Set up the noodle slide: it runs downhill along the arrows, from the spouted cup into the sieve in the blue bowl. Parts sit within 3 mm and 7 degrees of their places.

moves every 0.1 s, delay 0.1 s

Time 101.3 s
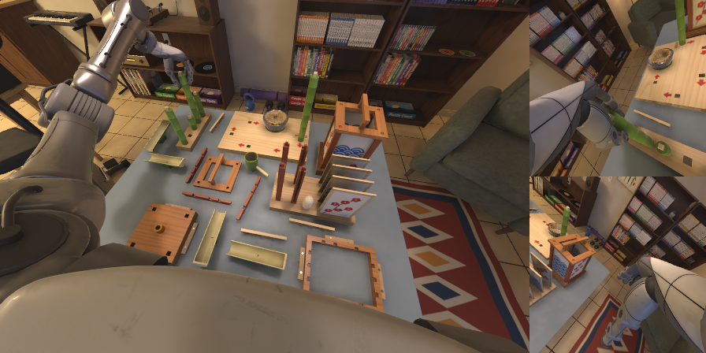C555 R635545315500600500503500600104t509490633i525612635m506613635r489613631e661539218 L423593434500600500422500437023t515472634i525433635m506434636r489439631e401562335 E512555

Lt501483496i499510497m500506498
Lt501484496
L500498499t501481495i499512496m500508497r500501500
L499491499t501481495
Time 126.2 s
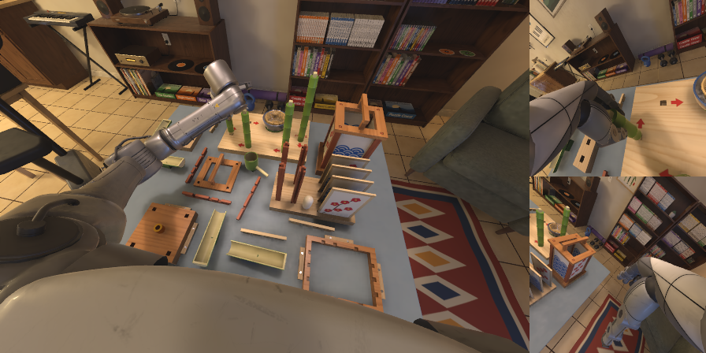C555 R635545315500600500503500600104t509490633i525612635m506613635r489613631e661539218 L466616412501600502542502409020t516467634i525431636m506432635r489438632e415596329 E512555

L499505499t502474491
L499505499t502474491
L499505499t502474491
L499504499t502474491
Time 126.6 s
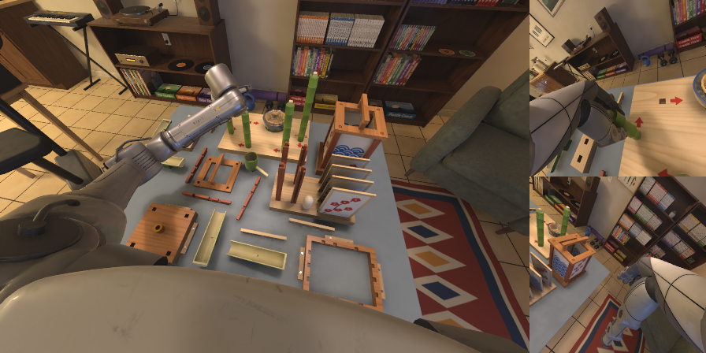C555 R635545315500600500503500600104t509490633i525612635m506613635r489613631e661539218 L466618412501600502542502409020t516467634i525431636m506432635r489438632e415597328 E512555

L499504499t502474491
L499504499t502474491
L499504500t502474491
L499502500t502474491
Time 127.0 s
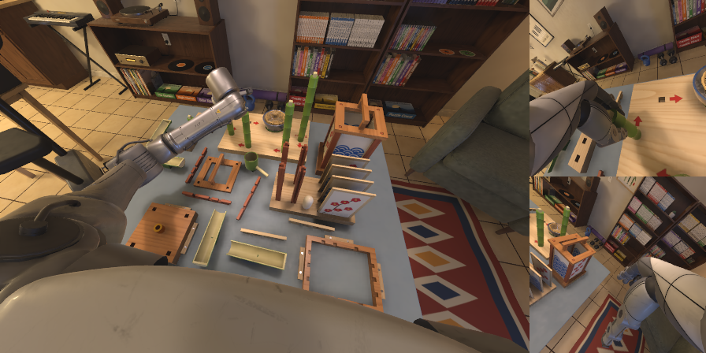C555 R635545315500600500503500600104t509490633i525612635m506613635r489613631e661539218 L466621412501600502542502409020t516467634i525431636m506432635r489438632e415598328 E512555

Lt502474491m500506498
L499502499t502474491
Lt502474491
Lt501480494i498515495m500505498
L499501499t500493499i499505499m500502500
Lt500501500i500499500m500499500
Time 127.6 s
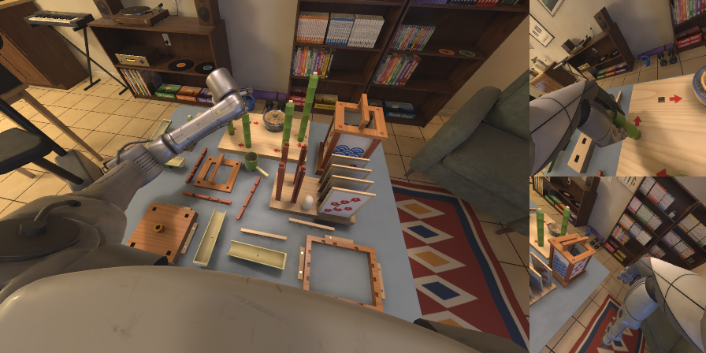C555 R635545315500600500503500600104t509490633i525612635m506613635r489613631e661539218 L466621412501600503542502409020t516467634i526431636m506432635r489438632e415598328 E512555

L499501500500500500500r500499500
Li500499500m500499500r500498500
Lt500500499i500499500m500499500
L498499499t500502500i500497500m500497500r500496500
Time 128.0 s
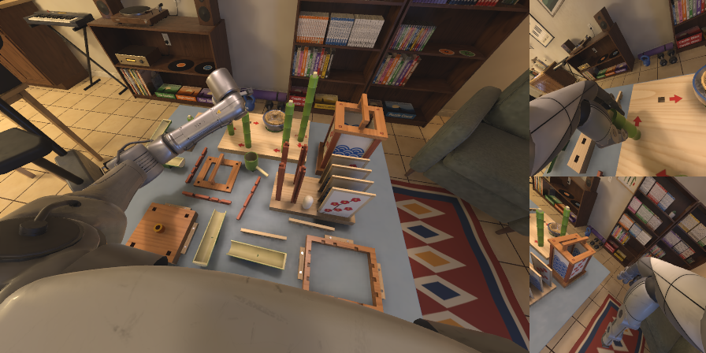C555 R635545315500600500503500600104t509490633i525612635m506613635r489613631e661539218 L466621412500600503542502409024t515470635i526429636m506431635r489437632e415598328 E512555

L498494499t499506500i499493500m500492500r500492500
L499488499t499509500i499491499m500489500r500487500
L499479499t498510499i499491499m501489500
L498472499500501500500t499509499i500491499m501490500r500486500
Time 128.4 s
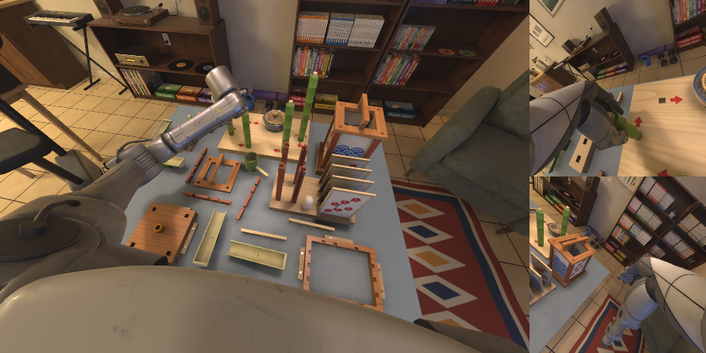C555 R635545315500600500503500600104t509490633i525612635m506613635r489613631e661539218 L466619412500600503542502409036t514475634i525423636m506423635r489428632e415597328 E512555

L493471500500505500500t499506500i500494500m500495500e492484506
L487475502500510500500m500498500
L481486503500514500500
L478497504499517500500
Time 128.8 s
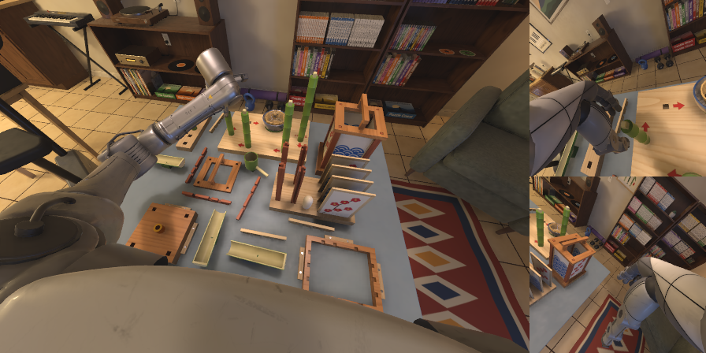C555 R635545315500600500503500600104t509490633i525612635m506613635r489613631e661539218 L463607412500600503534502406054t513484634i525414635m506414635r489415632e411592330 E512555

L477502504499518500500
L478502504500518500500
L478502504500518499500
L477502504500518499500
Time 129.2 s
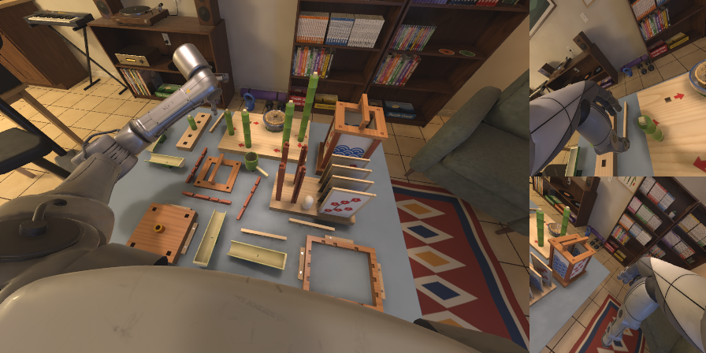C555 R635545315500600500503500600104t509490633i525612635m506613635r489613631e661539218 L455607414500600501512501401054t513484634i525414635m506414635r489414632e401589325 E512555

L477502504500517500500
L478502504500517500500
L477502503500518500500
L477502503500518500500
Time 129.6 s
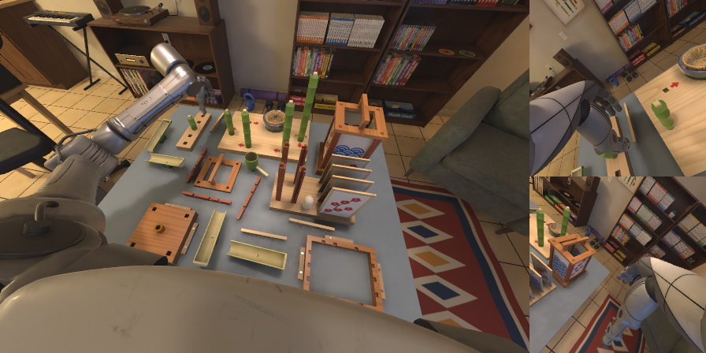C555 R635545315500600500503500600104t509490633i525612635m506613635r489613631e661539218 L445609416500600501481501402054t513484634i525414635m506414635r489414632e392585321 E512555

L478502504500517499500
L478502504500517499500
L478502504500518500500
L478501504500518501500
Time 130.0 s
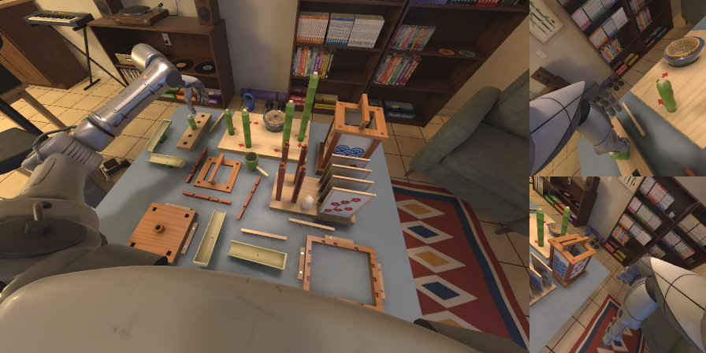C555 R635545315500600500503500600104t509490633i525612635m506613635r489613631e661539218 L435610418501600500456500410054t513484634i525414635m506414635r489414632e387580318 E512555

L479501504500517500500
L478502504500517500500
L479504503500517500500
L482506503501515501500
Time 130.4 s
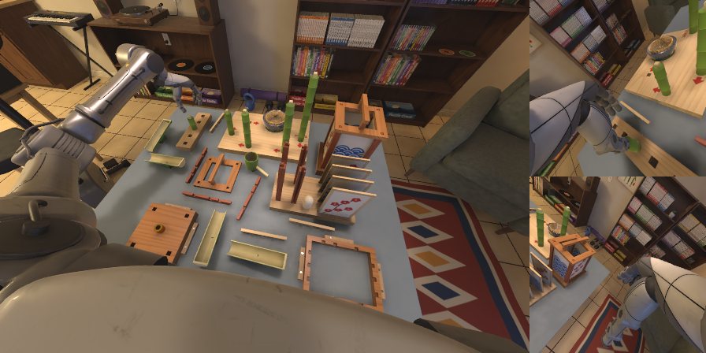C555 R635545315500600500503500600104t509490633i525612635m506613635r489613631e661539218 L427611420501600500436500423054t513484634i525414635m506414635r489414632e386576320 E512555

L488511502501510501500
L495515500500505500500
L498511499
hold
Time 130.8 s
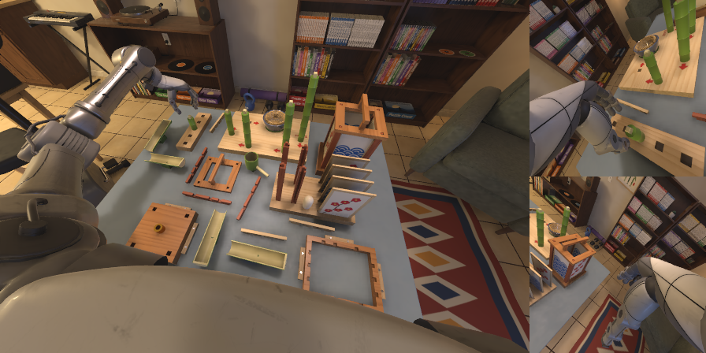C555 R635545315500600500503500600104t509490633i525612635m506613635r489613631e661539218 L420616421500600500422500437054t513484634i525414635m506414635r489414632e388576322 E512555

hold
hold
hold
L500511499t501497500i500502500m500502500r500502500
L500523499t501494500i500505500m500505500r500506500
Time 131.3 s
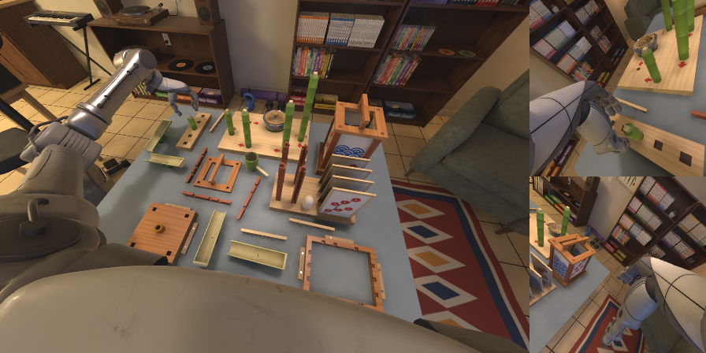C555 R635545315500600500503500600104t509490633i525612635m506613635r489613631e661539218 L420617422500600500422500437054t513484634i525414635m506414635r489414632e389576322 E512555

L500530499t501494500
L500530499t501495500i500505500m500505500r500506500
L500523499t501496500i500505500m500505500r500506500
L500513499t501496500i500505500m500505500r500506500
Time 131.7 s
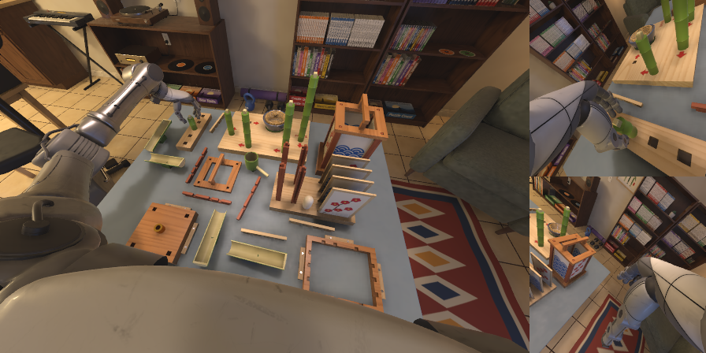C555 R635545315500600500503500600104t509490633i525612635m506613635r489613631e661539218 L420629422500600500422500437043t514478634i525419635m506420635r489420632e391582321 E512555

L500506498t501496500i500505500m500505500r500506500
Lt501496500i500505500m500505500r500506500
Lt501496500i500505500m500505500r500506500
Lt501496500i500505500m500505500r500506500
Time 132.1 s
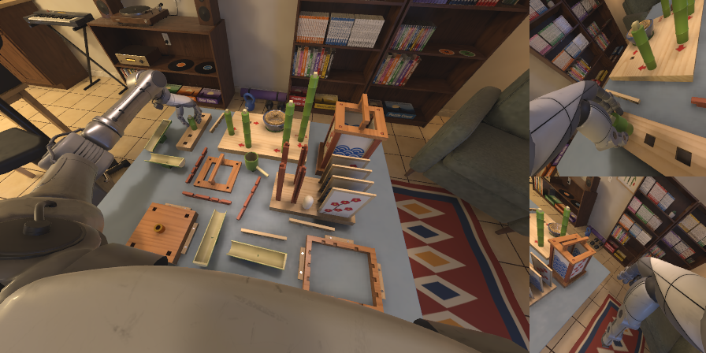C555 R635545315500600500503500600104t509490633i525612635m506613635r489613631e661539218 L420633421500600500422500437032t515474634i525426635m506426635r489428632e392583321 E512555

Lt501496500i500505500m500505500r500506500
Lt501496500i500505500m500505500r500506500
Lt500501500i500501500m500505500r500506499
Lt501491498i499504499m500502499r500500499
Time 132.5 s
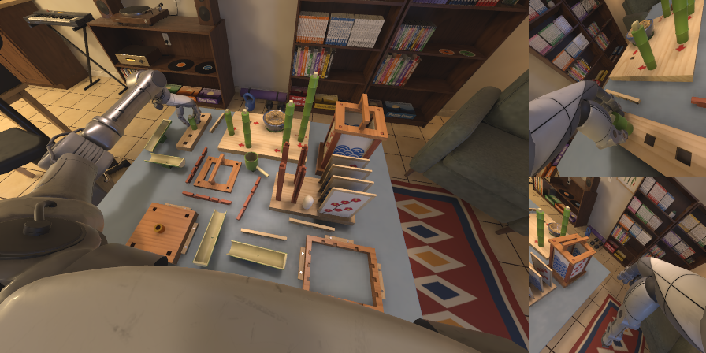C555 R635545315500600500503500600104t509490633i525612635m506613635r489613631e661539218 L420633421500600500422500437024t515471635i525431636m506431636r489436632e391583321 E512555

Lt502480494i499509497m500503498
Lt503476492i499511496m500504497
Lt502479493i499512496m500506497
Lt502479494i498514496m500508497r500501500
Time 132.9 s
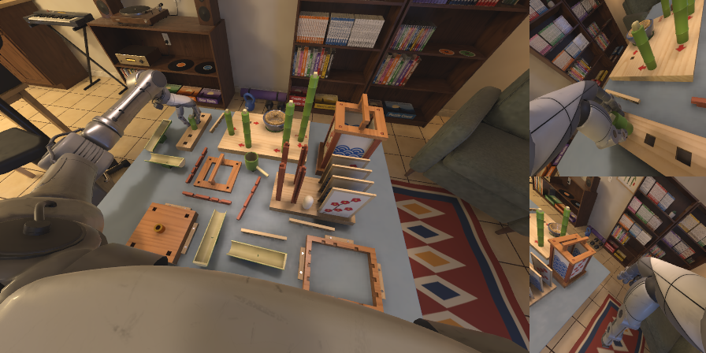C555 R635545315500600500503500600104t509490633i525612635m506613635r489613631e661539218 L420633421500600500422500437021t515468634i525431636m507431635r489436631e391583321 E512555

Lt501484496i498512497m500507498
Lt501484496
Lt501483495
Lt501482495
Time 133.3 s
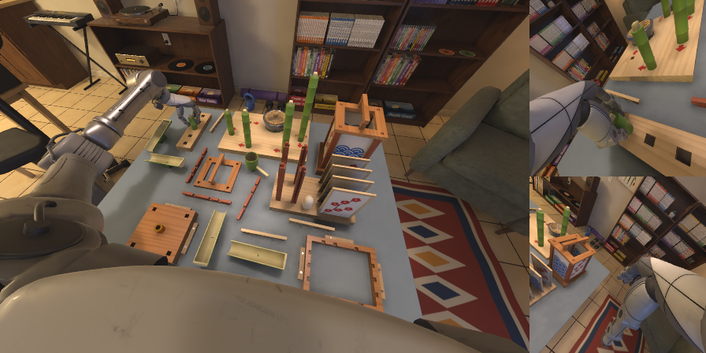C555 R635545315500600500503500600104t509490633i525612635m506613635r489613631e661539218 L420633421500600500422500437021t515469634i525432636m507432635r489437631e391583321 E512555

Lt501482495
L500492499t501482495e499494502
L500483499t501482495
L500475499t501482495
L503471500t501482495
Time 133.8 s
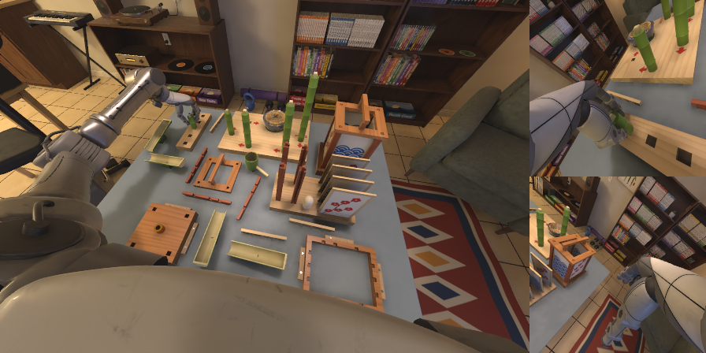C555 R635545315500600500503500600104t509490633i525612635m506613635r489613631e661539218 L421631421500600500422500437021t515469634i525432636m507432635r489437631e390581321 E512555

L518474502t501482495
L535481505t501482495
L547489507t501482495
L552495507t501482495
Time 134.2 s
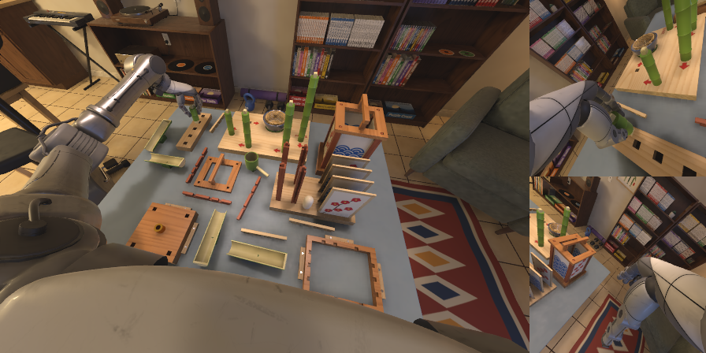C555 R635545315500600500503500600104t509490633i525612635m506613635r489613631e661539218 L426621423500600500422500437021t515469634i525432636m507432635r489437631e392578324 E512555

L553499507t501483495
L553499507t501483495
L552499508t501483495
L552499508t501482495
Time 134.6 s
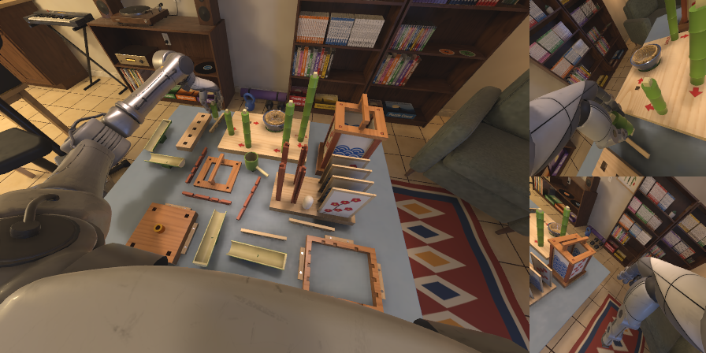C555 R635545315500600500503500600104t509490633i525612635m506613635r489613631e661539218 L451619427500600500422500437021t515469634i525432636m507432635r489437631e403580331 E512555

L553499507t501483495
L552500507t501481494i499512496
L548504507t502479493i498513495m499508497
L541509506t502476492i498515495
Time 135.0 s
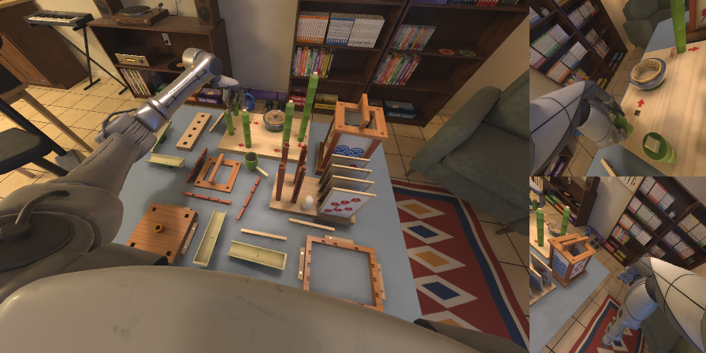C555 R635545315500600500503500600104t509490633i525612635m506613635r489613631e661539218 L471619430500600500422500437021t515469634i525432636m507432635r489437631e418581338 E512555

L524515503t502475492
L507518500t502475492i498515495
L499512498t501479493i498514495
Lt501484495i498511496m500507497
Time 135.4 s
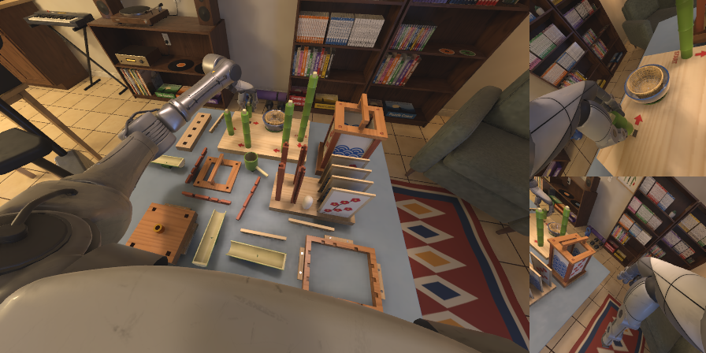C555 R635545315500600500503500600104t509490633i525612635m506613635r489613631e661540217 L486625433500600500422500437020t516468634i525431636m506432635r489437631e427583340 E512555

L499499499t501484495
Lt501483495
Lt501482495m500506498
L499501499501500499500t501482495i499511497
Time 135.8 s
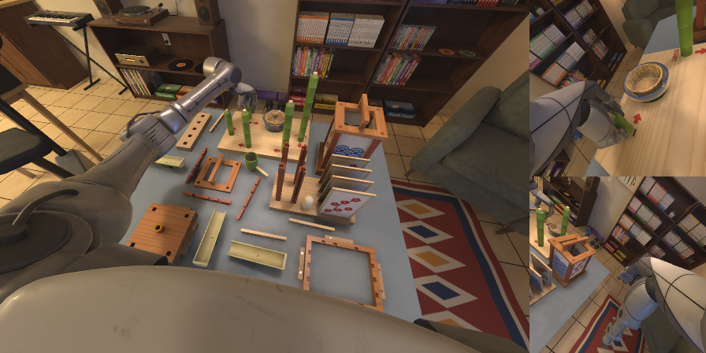C555 R635545315500600500503500600104t509490633i525612635m506613635r489613631e661540218 L486626433500600500422500437021t515469634i525432635m506432635r489437631e427584340 E512555

L498503499501500498500t501482495
L498505499t501483495
L499504500t501483495
L500504499t501483495
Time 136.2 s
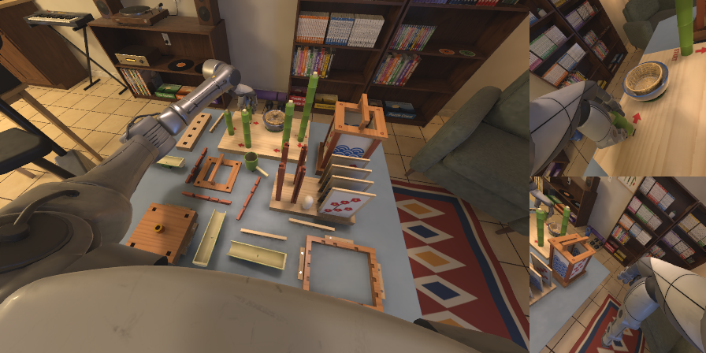C555 R635545315500600500503500600104t509490633i525612635m506613635r489613631e661540218 L486628433502600501422502437021t515469634i525432636m506432635r489437631e427585339 E512555

L499504499t501483495
L499505499t500483495
L499505499t500483495
L499505499t500483495
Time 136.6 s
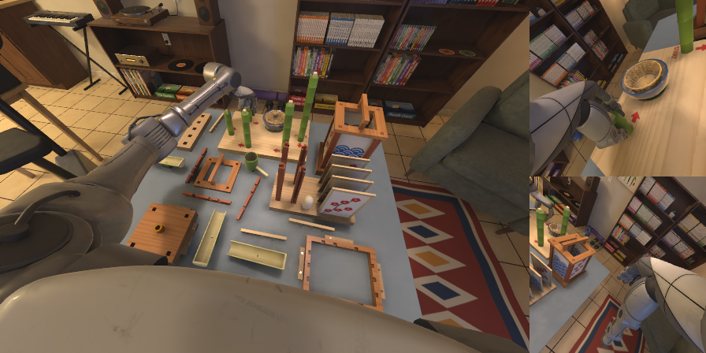C555 R635545315500600500503500600104t509490633i525612635m506613635r489613631e661540218 L486630433502600501422502437021t515469634i525432636m506432635r489437631e428586339 E512555

L499504499t500483495
L499504499t500483495
L499504499t500483495
Lt500483495
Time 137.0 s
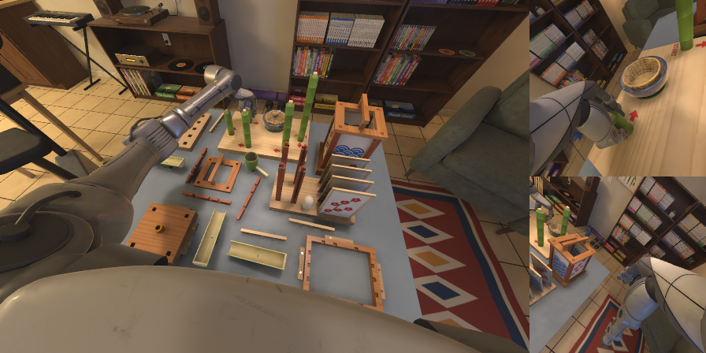C555 R635545315500600500503500600104t509490633i525612635m506613635r489613631e661540218 L486632433502600501422502437021t515469634i525432636m506432635r489437631e428586339 E512555

Lt501480494i498512496m500507497
Lt501477493i498513496
Lt501475492i498515495m500508497
Lt501481494i498511496m500506497
Lt500494498i499504499m500502499
Lt500501500i500499500m500499500
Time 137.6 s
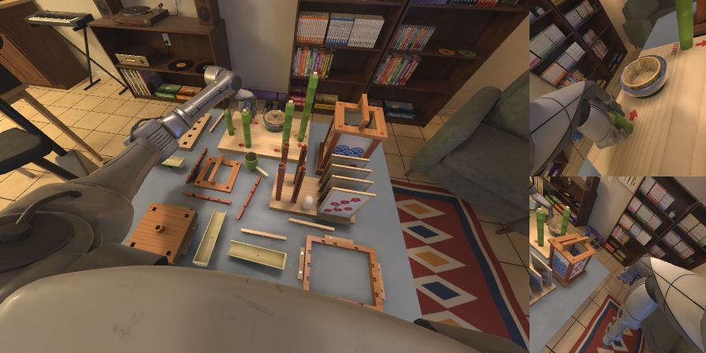C555 R635545315500600500503500600104t509490633i525612635m506613635r489613631e661539218 L486633433502600501422502437021t515469634i525432635m506432635r489437631e428587339 E512555

Lr500499500
Lt500499500i500499500m500499500r500498500
Lt500500499i500499500m500498500
L499498499t500502500i500496500m500497500r500496500
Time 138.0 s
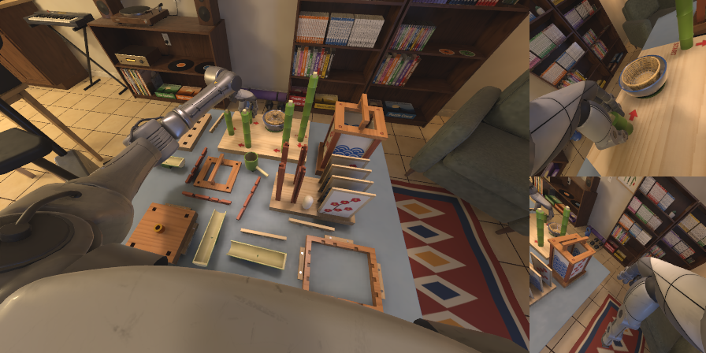C555 R635545315500600500503500600104t509490633i525612635m506613635r489613631e661539218 L486633433502600501422502437024t515472634i525431635m506431635r489437631e428587339 E512555

L499495499t499506500i500492500m500493500r500491500e499495502
L499491499t499509500i500490500m500490500r500486500
L499486499t498510500i500489500m500489500r500485500
L499483499t498510500i500490500m500489500r500487501
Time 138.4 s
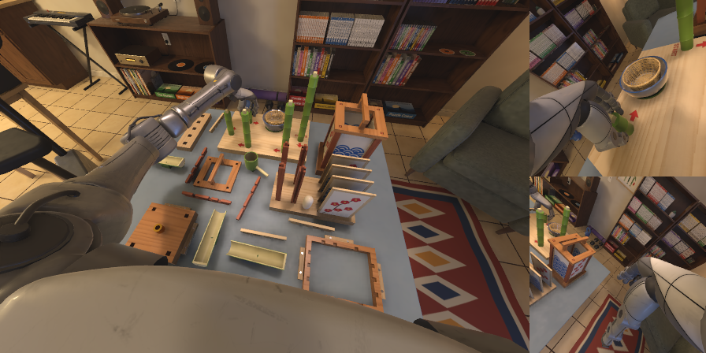C555 R635545315500600500503500600104t509490633i525612635m506613635r489613631e661539218 L486631433502600501422502437037t514477634i525423636m506424635r489427631e427585339 E512555

L499477499t498510500i500489500m500489500r500487500
L499473499t499508500i500491500m500490500r500489500
L499476499
L499482499
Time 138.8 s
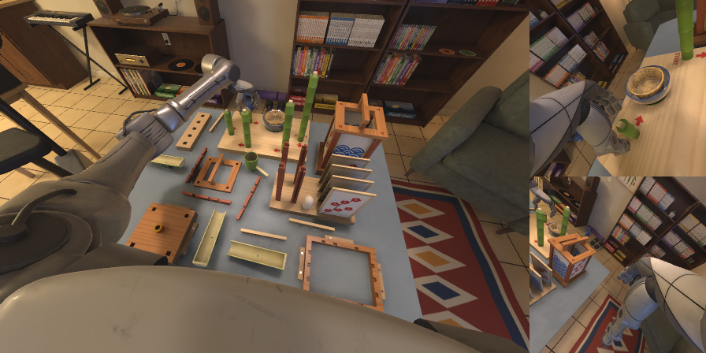C555 R635545315500600500503500600104t509490633i525612635m506613635r489613631e661539218 L486622433502600501422502437063t512489634i525410636m506410635r489410631e425582340 E512555

L499490499
hold
hold
hold
hold
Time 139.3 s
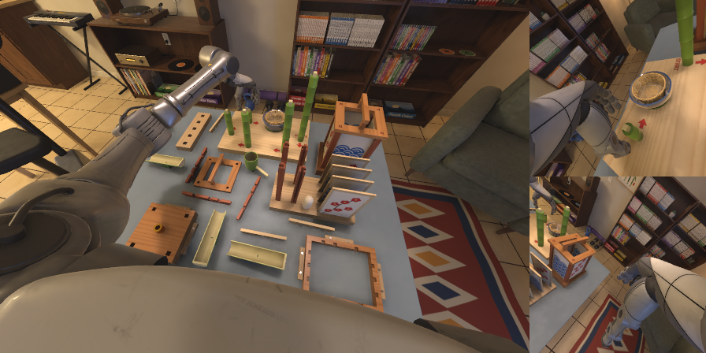C555 R635545315500600500503500600104t509490633i525612635m506613635r489613631e661539218 L486618433502600501422502437067t512491634i525408636m506407635r489407631e425580341 E512555

R499497498 L499498499
R499493499e500491500 L499494499e503494501
R498488499e500485500 L499487499e503487501
R498482498e500480500 L499481499e503481501
R499477498e500476501 L499477499e502479501
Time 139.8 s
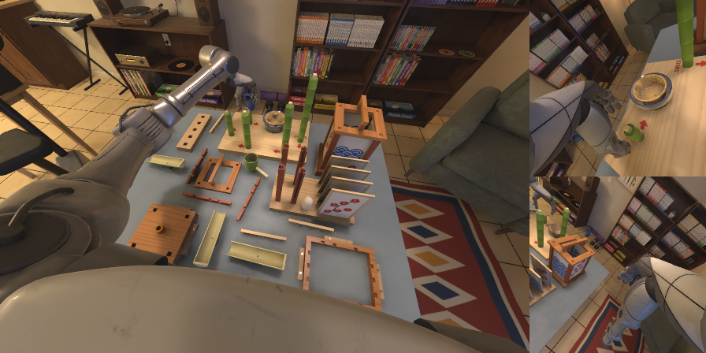C555 R635545315500600500503500600104t509490633i525612635m506613635r489613631e661539217 L486617433502600501422502437067t512491634i525408636m506407635r489407631e425579341 E512555

R499475499e499474501 L499476499e502479501
R498478499e499475501 L498478499e503480501
R498480499e500477500 L498480499e503480501
R499479499e500478500 L499480499e503480501
